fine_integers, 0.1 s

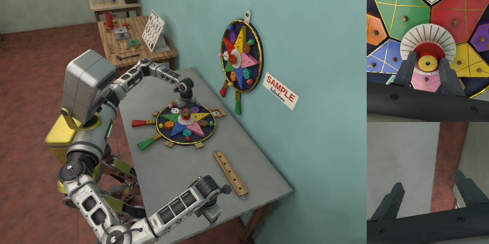R 506 -300 99, 0 0 -100, 62 -78 0, 80. L 445 300 67, 0 0 -100, 87 49 0, 37. Base. Camera 433 -613 900, 0 71 -70, 100 0 0
50646,-29954,9922,29641,10387,12,8033,44544,29985,6737,-15803,-27127,67,3700,0,0,0

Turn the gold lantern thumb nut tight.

50629,-29983,9904,29643,10383,12,8033,44543,29983,6757,-17484,-26071,65,2001,0,3,2
